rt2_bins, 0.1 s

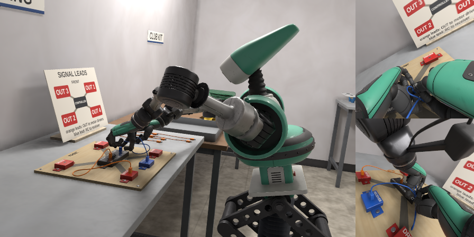R 510 57 35, 6 44 -90, 84 47 28, 0, tips 26 81 91, 21 108 123, 6 44 74, -10 40 66, -21 39 60. L 563 101 33, 12 -13 -98, -98 -14 -10, 14, tips 18 -27 107, 17 -67 107, 6 -44 76, -10 -40 65, -21 -39 59. Base. Camera 46 1324 419, 24 -95 -19, -96 -26 8

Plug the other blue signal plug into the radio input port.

0 128 125 135 128 128 128 255 128 128 128 128 128 128 128 128 128 128 128 128 128 128 128 127 133 135 128 128 128 223 128 128 128 128 128 128 128 128 127 128 128 128 128 128 128 128 128 128
